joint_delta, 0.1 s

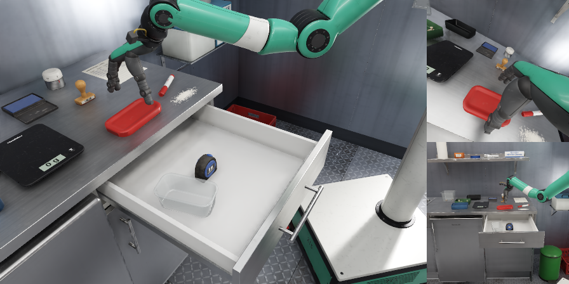R joints 3 44 66 -19 -77 43, 880 -80 231, 10 10 -99, 71 -70 0, 119, tips 21 -14 152, 30 130 154, 6 130 155. Camera 771 727 660, -12 -77 -62, -98 18 -4

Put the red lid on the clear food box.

R499497482497520508498t500505501i500495501m500495500
